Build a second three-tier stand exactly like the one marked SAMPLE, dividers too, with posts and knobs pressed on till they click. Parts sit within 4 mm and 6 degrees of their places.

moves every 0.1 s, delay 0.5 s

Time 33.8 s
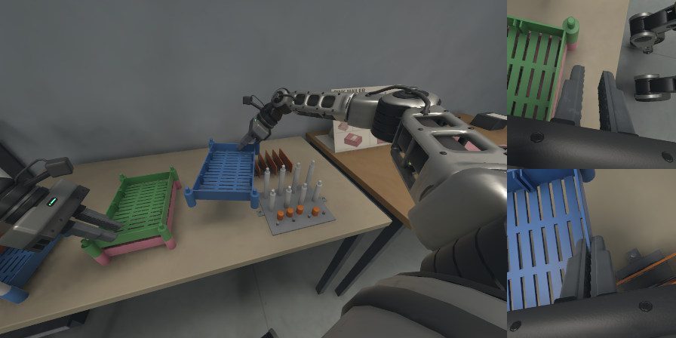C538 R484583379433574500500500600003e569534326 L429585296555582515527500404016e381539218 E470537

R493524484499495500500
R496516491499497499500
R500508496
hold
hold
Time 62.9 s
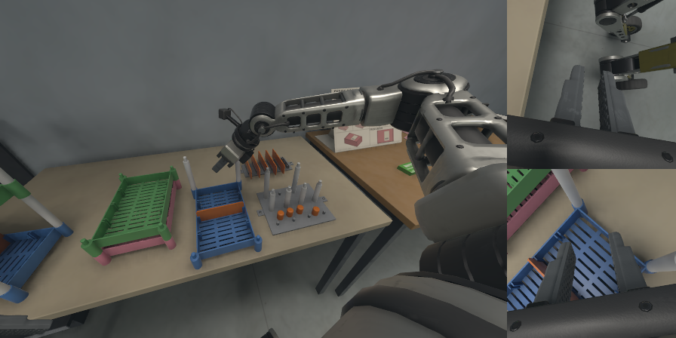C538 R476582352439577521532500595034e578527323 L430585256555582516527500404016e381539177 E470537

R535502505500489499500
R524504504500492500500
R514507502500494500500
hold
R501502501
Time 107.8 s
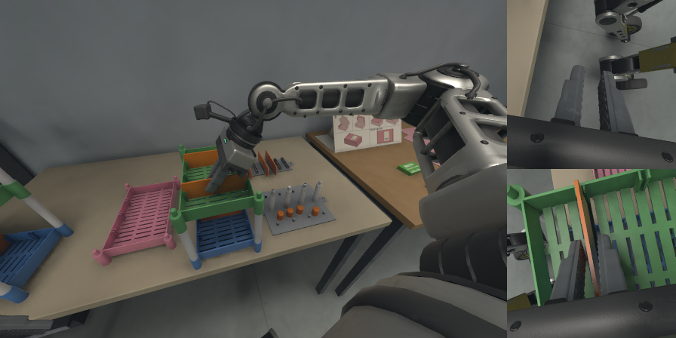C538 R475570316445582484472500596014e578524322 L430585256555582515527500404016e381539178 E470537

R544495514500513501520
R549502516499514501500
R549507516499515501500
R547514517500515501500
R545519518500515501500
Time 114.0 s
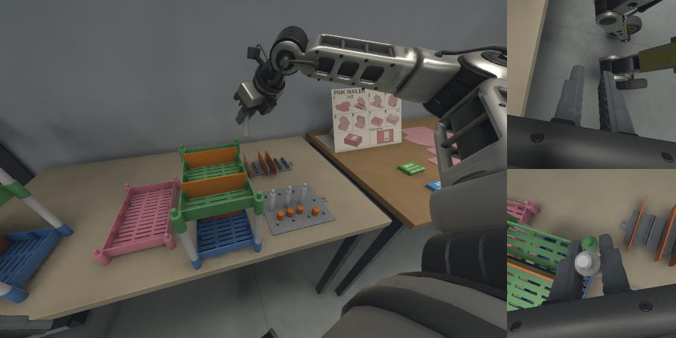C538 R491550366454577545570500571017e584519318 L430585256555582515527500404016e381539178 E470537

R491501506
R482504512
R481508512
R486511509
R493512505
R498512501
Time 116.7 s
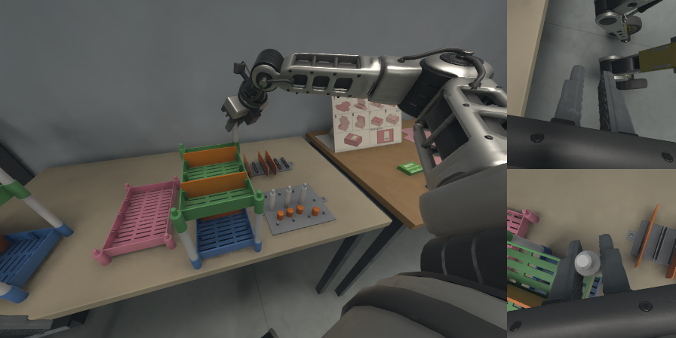C538 R482559371454576546570499572017e576519322 L430585256555582515527500404016e381539177 E470537

R512485488
R518482483
R524486482500499500500
R531505484500498500500
R537524486500497500506
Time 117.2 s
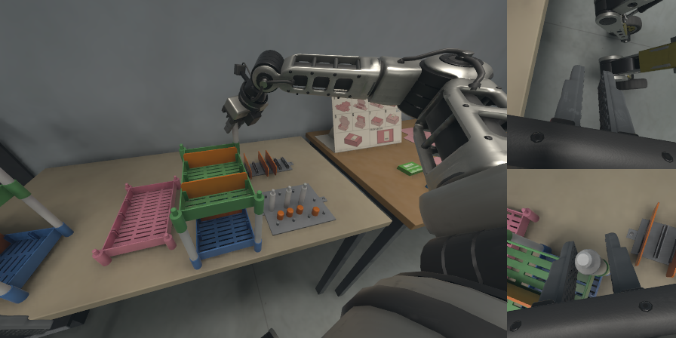C538 R483559370454577545570500572028e576520322 L430585256555582515527500404016e381539177 E470537

R539534488499496500500
R539535488499496500500
R539534487500496500500
R540533487500496500500
R541532486500496500500
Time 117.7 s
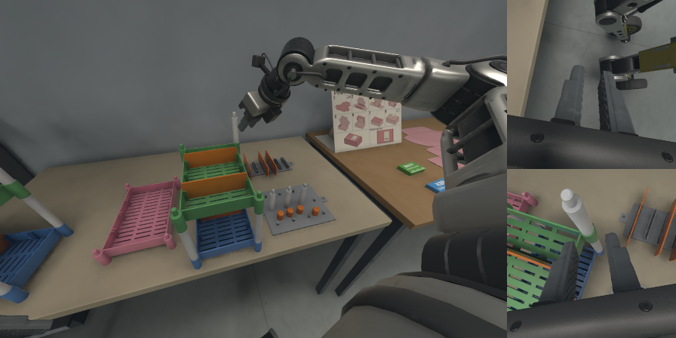C538 R496556362453576544568500573028e588522316 L430585256555582516527500404016e381539178 E470537

R542531486500496500500
R542530486500496499500e521522457
R541529486499496499500e518521457
R537526487499497500500e513515461
R532525489500498500500
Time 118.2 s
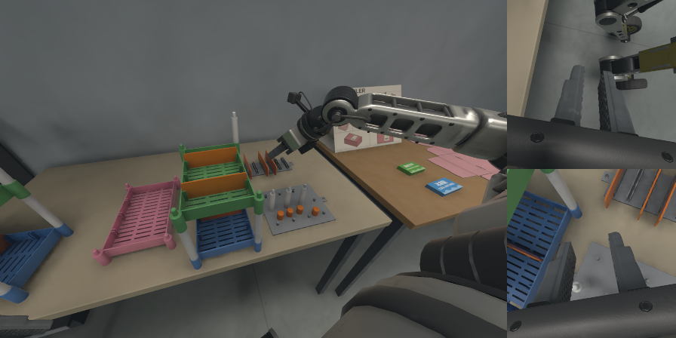C538 R518574355450576541563500578034e607535300 L429585256555582515527500404016e381539177 E470537

R520520494
R511515498500499499500
R505508499
R501502500
hold
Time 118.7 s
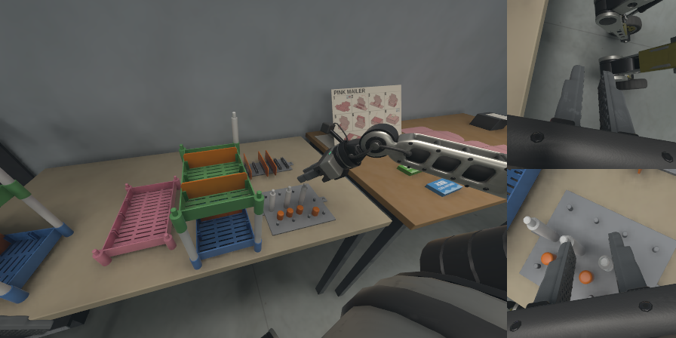C538 R540590348447576537558500582034e619546277 L429585256555582515527500404016e381539177 E470537

hold
R496510502
R492521505
R490527507
R489528508
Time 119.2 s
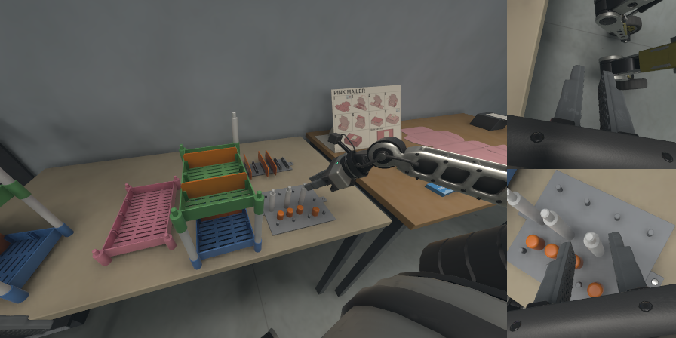C538 R544595347447577537556499583034e620547272 L430585256555582516527500404016e381539178 E470537

R490524507
R493518505
R497509502e497493510
R499503500e499494504
Re499500501
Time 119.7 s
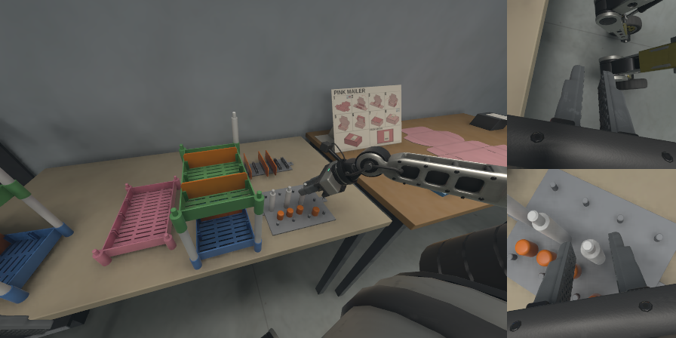C538 R541604349447577537557500582034e619545277 L430585256555582515527500404016e381539177 E470537

R500499500500500501466
hold
R500500500
hold
R500499500
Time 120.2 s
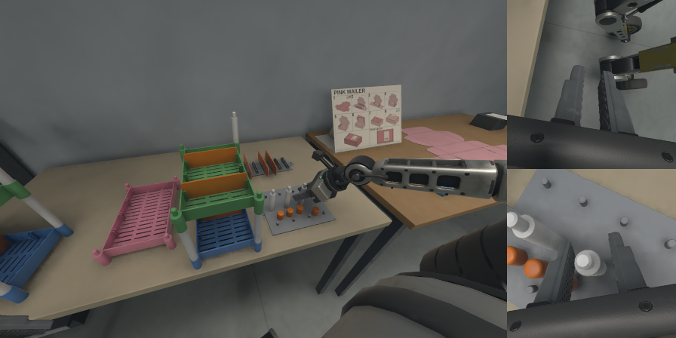C538 R538611351447577537557499582034e616542285 L430585256555582515527500404016e381539178 E470537

R500490500
R499479501
R495468504
R489459508
R485453510
R482451511
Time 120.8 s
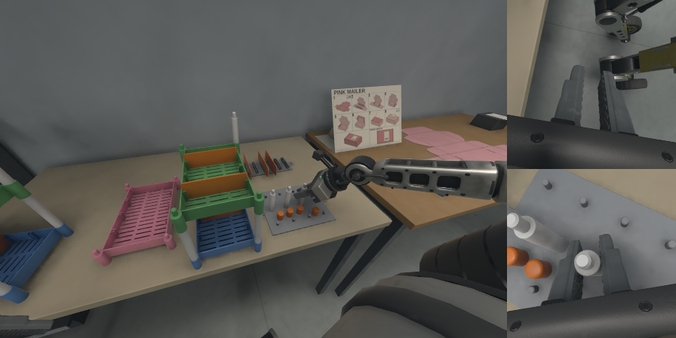C538 R538610351447576536557500582017e616542285 L430585256555582515527500404016e381539177 E470537

R479451512
R476452511
R471455507
R465459504
R460464500
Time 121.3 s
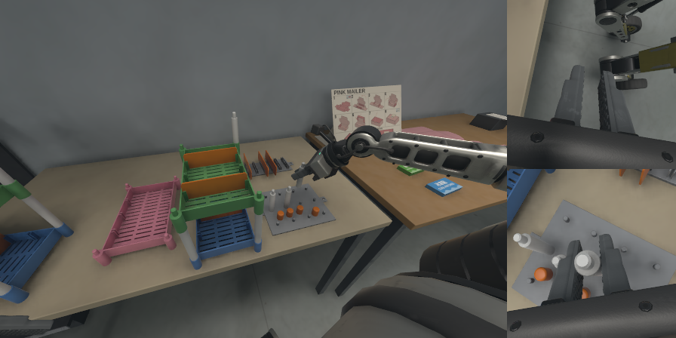C538 R533589354447576537557500582017e616542285 L430585256555582515527500404016e381539177 E470537

R456468497500500500500e473477530
R453473493e470475529
R452477491
R451481489
R450482488
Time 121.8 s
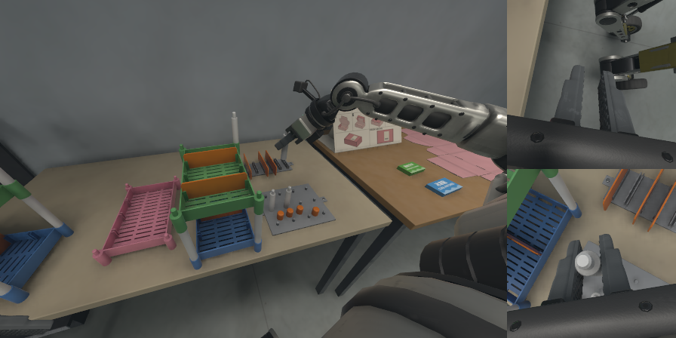C538 R517565358447576536557500582017e608536299 L430585256555582515527500404016e381539178 E470537

R449482488
R449484489e456476516
R450491493
R451498499
R455505508500504500500
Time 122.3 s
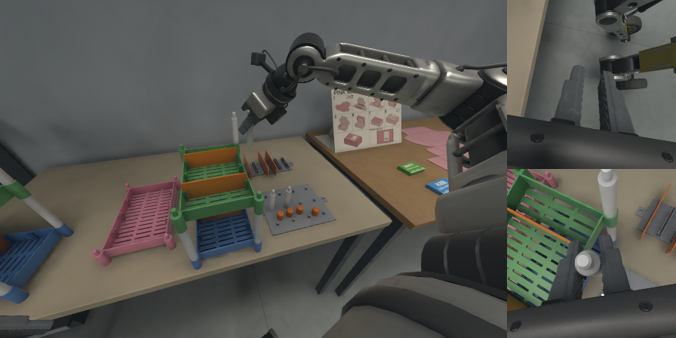C538 R491551353447577536557500582017e591523314 L430585256555582515527500404016e381539177 E470537

R461509514500508500500
R470510514501506501500
R479507512501503501500
R490503507
R497501502
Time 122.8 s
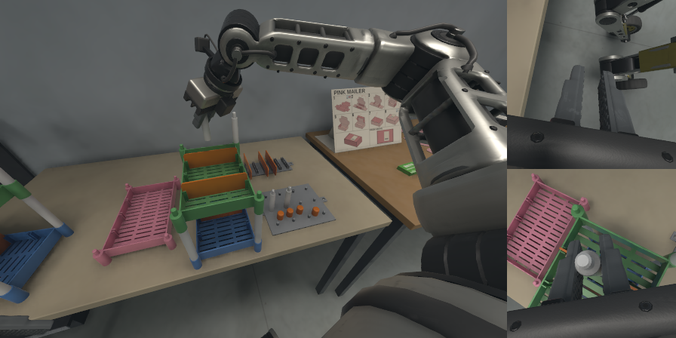C538 R464546350447577536557500582017e566513323 L430585256555582515527500404016e381539178 E470537

hold
hold
hold
R491502505
R482504509
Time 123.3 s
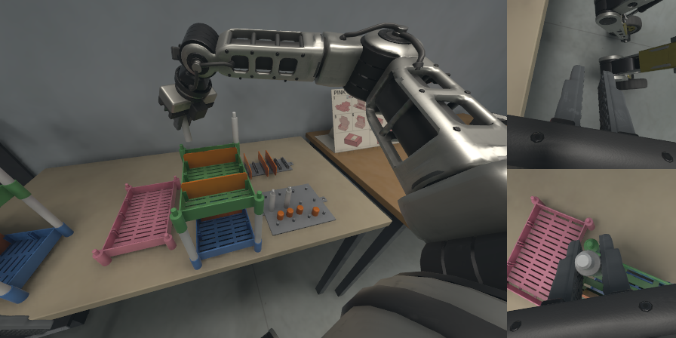C538 R451550355450576541563500577017e550513325 L430585256555582515527500404016e381539177 E470537

R480508509
R484510507e483502500
R491511504
R497511501
R501512500
R501513500
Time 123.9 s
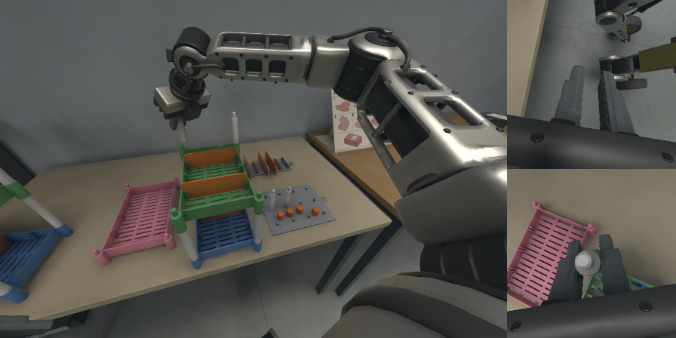C538 R446551357450577541563500577017e546513326 L430585256555582515527500404016e381539177 E470537

R500515500
R500516500
R501515500
R500514500
R500509500
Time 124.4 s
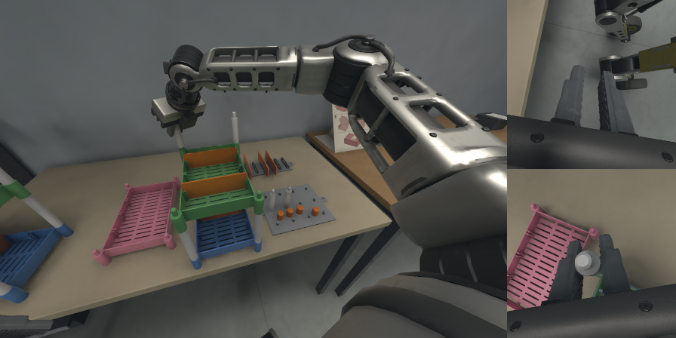C538 R443558359450576541563500577017e542515326 L430585256555582515527500404016e381539178 E470537

R500504500
R500500500
R500497500
R500496500
hold
R501497500499500499500
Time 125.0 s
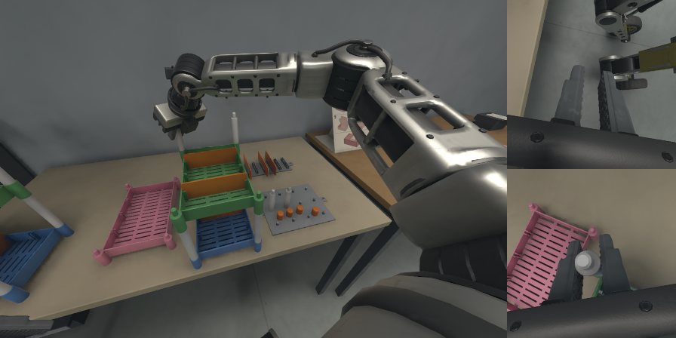C538 R443559359449576541563500577017e542517327 L429585256555582516527500404016e381539178 E470537

hold
hold
hold
R500502500
R500504499500500499511
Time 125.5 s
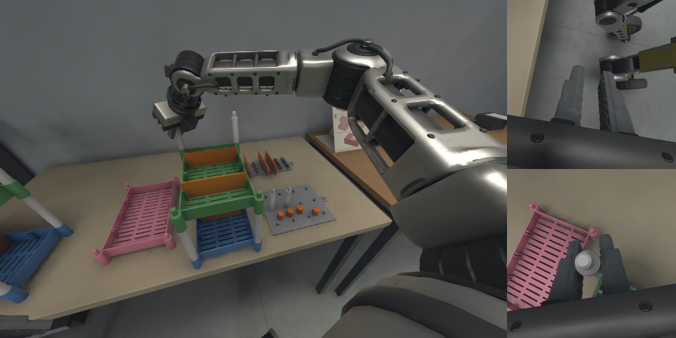C538 R443559359449576541563500577017e542516326 L430585256555582515527500404016e381539177 E470537

hold
hold
R500501500
R501499500
R506493495
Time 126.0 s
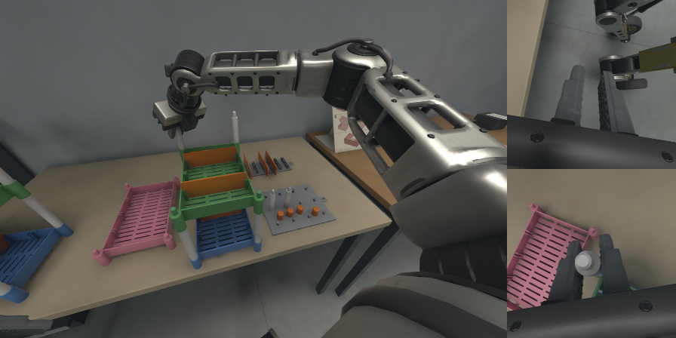C538 R443559359450576541563500577020e542516326 L430585256555582515527500404016e381539177 E470537

R512485490
R517478486
R520477485
R527483487499498500500e529490495
R536491492499496500506
R543501497500495500500
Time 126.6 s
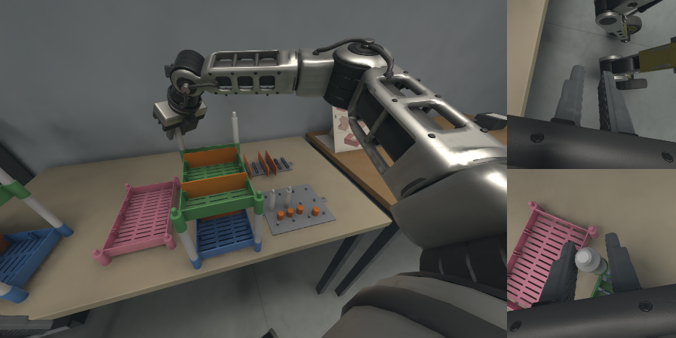C538 R444558358450576541563500577028e543516326 L430585256555582515527500404016e381539177 E470537

R547510501500493499500
R548516502500492499500
R547518501500492500500
R546520498499493500500
R546521496499493499500
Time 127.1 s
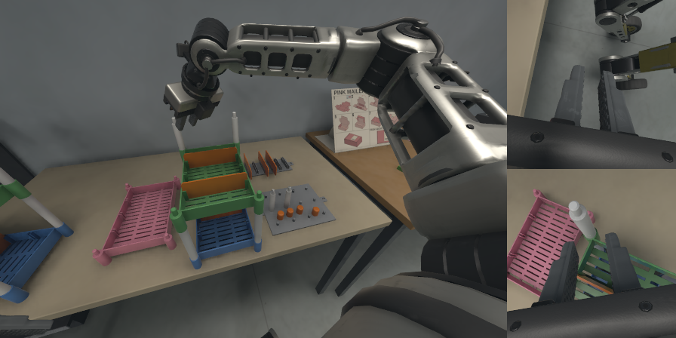C538 R458548352449576539561500579033e558511324 L430585256555582515527500404016e381539178 E470537

R544523494500493499500
R543525493500493500500
R542527492500493500500
R542528493500494500500
R541530493499494499500
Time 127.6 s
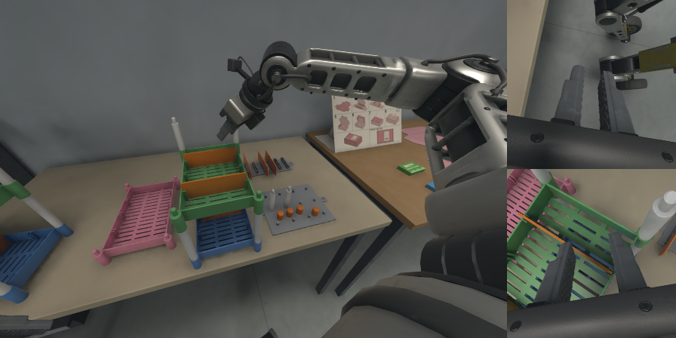C538 R483556352444576532550500587034e584522319 L429585256555582516527500404016e381539177 E470537

R539532492499494500500
R537533492500494500500
R536533493500494500500
R531531495500494499500e511510476
R525529496500495499500
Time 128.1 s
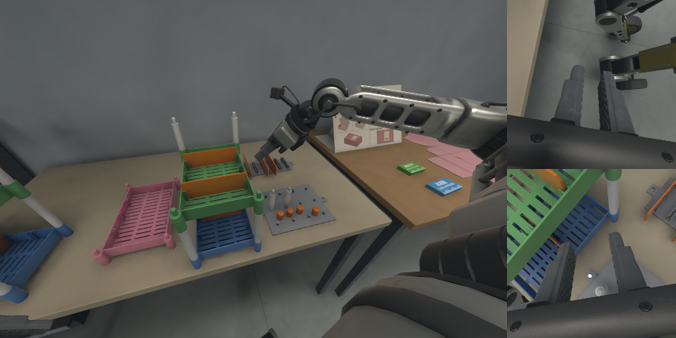C538 R507570348440576525538500592034e605534303 L429585256555582516527500404016e381539177 E470537

R515522497
R508517499500499500500
R502509500
hold
hold
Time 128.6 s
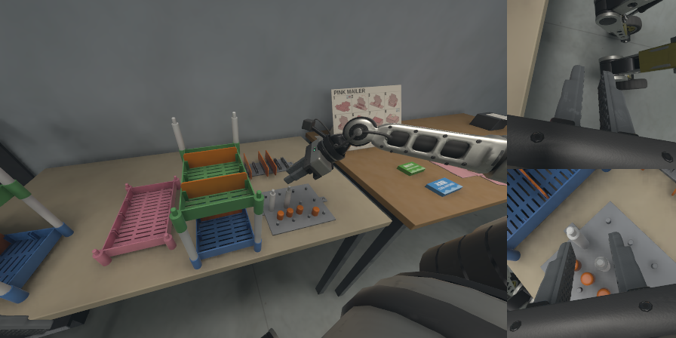C538 R527588345438577518528500596034e615541287 L430585256555582516527500404016e381539178 E470537

R496510501
R491520502
R487527503
R486528503
R489524503
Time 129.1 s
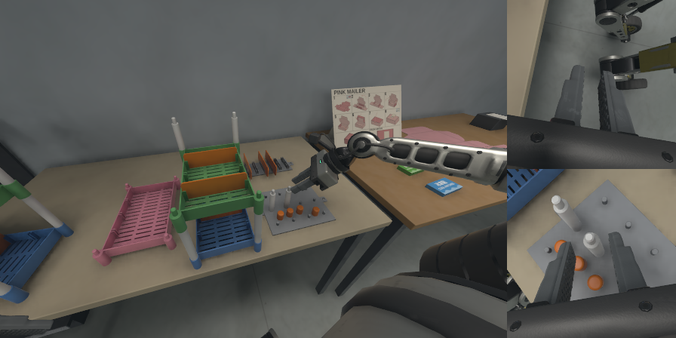C538 R531595344437576516525500597034e616542285 L430585256555582515527500404016e381539177 E470537

R492518502
R496509501
R499503500
hold
R500500500500500500466
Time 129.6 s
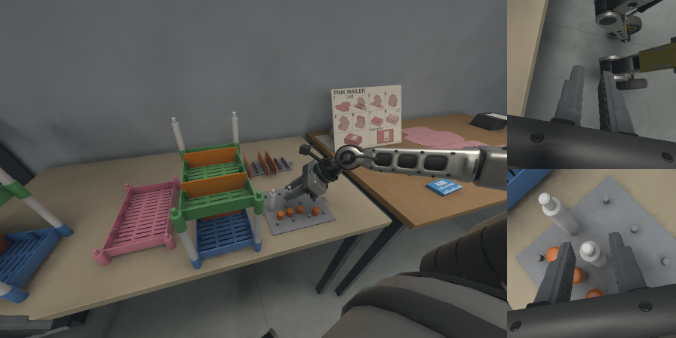C538 R526606345438576516525500597034e613540292 L430585256555582515527500404016e381539178 E470537

hold
hold
hold
R500498500
R500490500
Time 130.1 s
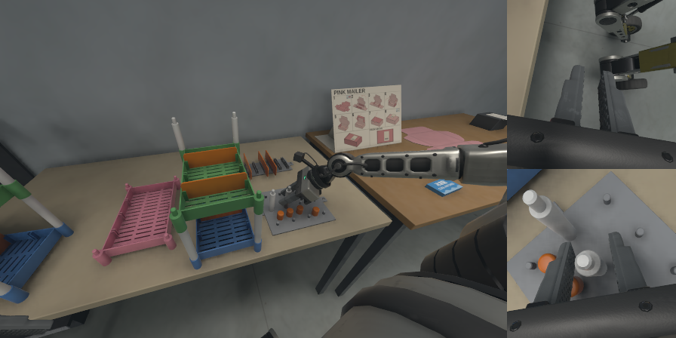C538 R524611345438576516525500597034e610540296 L430585256555582515527500404016e381539178 E470537

R499480499500499500500
R497471492500495500500
R494464485500491500500
R491459478500487500500
R488457473499484500500
R486457471499483500500
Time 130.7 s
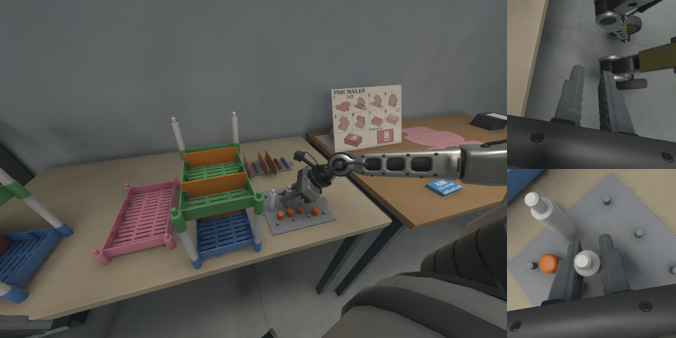C538 R524609346438576516525500597017e611540295 L430585256555582515527500404016e381539177 E470537

R485458470500483500500
R484458471500483500500
R483457472499484500500
R484456474499484500500
R487456475500483500500
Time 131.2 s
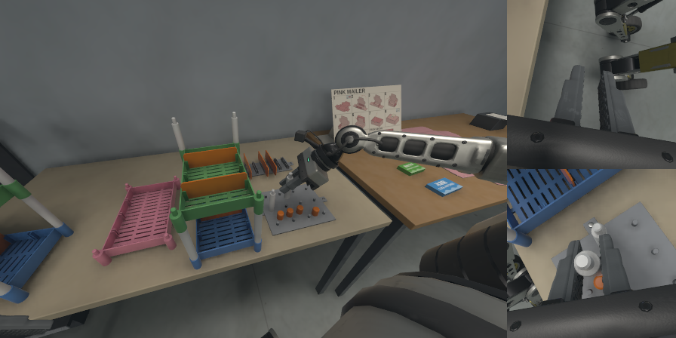C538 R521589336436577505507500600017e613540291 L430585256555582515527500404016e381539178 E470537

R489460478500485501500
R490467481499488501500
R491479485499492500500e490488510
R491489489500495500500e493489507
R494495494
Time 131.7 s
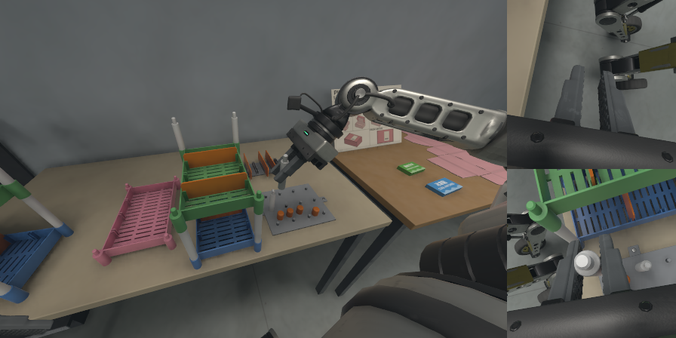C538 R512565321438577485476500597017e610536297 L430585256555582515527500404016e381539177 E470537

hold
hold
R492502494
R483504488
R481508488
